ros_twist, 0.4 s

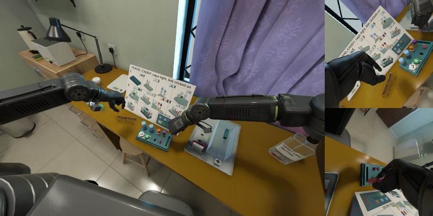R 420 29 869, 32 7 -94, -61 77 -15, 2, tips 13 29 104, 13 49 105, 5 38 53, -8 34 48, -18 34 44. L 421 298 963, 0 0 -100, -87 48 0, 5, tips 13 -27 104, 13 -53 106, 6 -36 62, -8 -34 56, -18 -32 50. Base. Head 14 49. Camera 129 21 1370, 64 16 -75, 25 -97 0

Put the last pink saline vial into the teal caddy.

right_twist: {linear: {x: -0.046, y: 0.170, z: 0.039}, angular: {x: 0.00, y: 0.01, z: 1.21}}
right_gripper: {position: 0.000}
right_thumb: {thumb_x: 0.000, thumb_y: 0.000, thumb_z: 0.000}
right_index: {index_x: 0.000, index_y: 0.000, index_z: 0.000}
right_middle: {middle_x: 0.000, middle_y: 0.000, middle_z: 0.000}
right_ring: {ring_x: 0.000, ring_y: 0.000, ring_z: 0.000}
right_little: {little_x: 0.000, little_y: 0.000, little_z: 0.000}
left_twist: {linear: {x: 0.000, y: 0.001, z: 0.000}, angular: {x: 0.00, y: 0.00, z: 0.00}}
left_gripper: {position: 0.005}
left_thumb: {thumb_x: 0.000, thumb_y: 0.000, thumb_z: 0.000}
left_index: {index_x: 0.000, index_y: 0.000, index_z: 0.000}
left_middle: {middle_x: 0.000, middle_y: 0.000, middle_z: 0.000}
left_ring: {ring_x: 0.000, ring_y: 0.000, ring_z: 0.000}
left_little: {little_x: 0.000, little_y: 0.000, little_z: 0.000}
cmd_vel: {linear: {x: 0.000, y: 0.000}, angular: {z: 0.000}}
head: {pan: 0.00, tilt: 0.00}
